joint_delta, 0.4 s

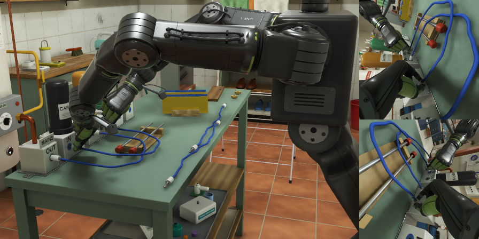R joints 101 19 -145 64 19 23 45, 656 -121 50, 53 0 -85, 0 100 1, 0, tips 15 38 124, 16 60 125, 7 45 62, -10 43 56, -22 42 51. L joints 99 17 -140 65 12 18 51, 656 77 48, 55 -1 -84, 0 100 -1, 1, tips 16 -35 123, 16 -58 125, 7 -45 63, -10 -42 56, -22 -42 51. Torso joints 434. Base. Camera 12 1056 474, 30 -91 -29, -95 -31 -1

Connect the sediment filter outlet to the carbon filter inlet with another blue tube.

R492510522502455492526505t500495500i500504500m500500500r500500499l500500500 L499503503503499493496506t500504500i500496500m500501500r500500500l500500500 T501 B500500500
